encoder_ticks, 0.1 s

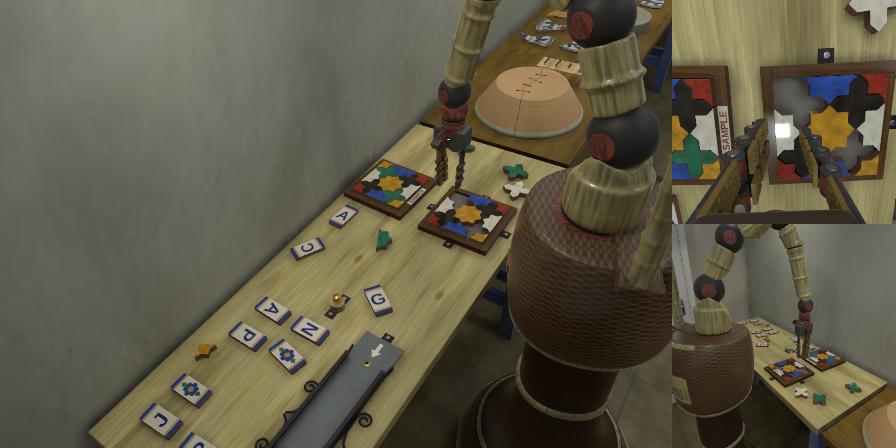R joints 40 26 28 110 -1 15 71, 379 -290 951, -1 0 -100, -94 35 1, 36. Torso joints 391. Base. Camera 252 1015 1963, 26 -70 -67, -96 -28 -8
2501,2346,2371,3305,2042,2223,2857,36,391,0,0,2048

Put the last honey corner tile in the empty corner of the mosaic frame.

2500,2346,2371,3305,2041,2223,2859,36,391,1,2,2048
